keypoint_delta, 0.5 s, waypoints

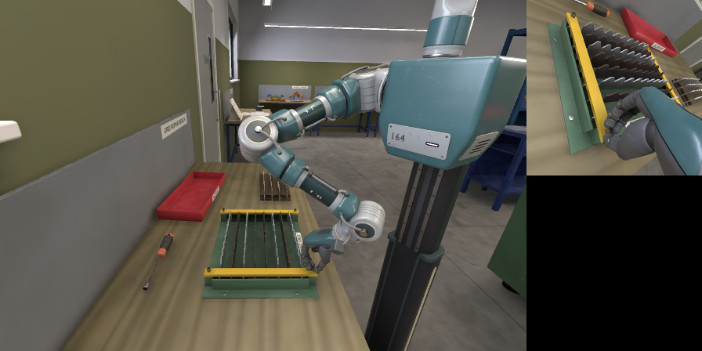R 152 491 533, -2 100 2, -74 -2 67, 6, tips 15 35 124, 24 57 125, 6 55 125, -10 42 56, -22 42 51. Base. Camera 553, 1 38 93, 100 -2 0

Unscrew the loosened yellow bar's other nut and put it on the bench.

R499501501476499475525499522t500494500i500507500m500510500r500498506l501497507 B500501499
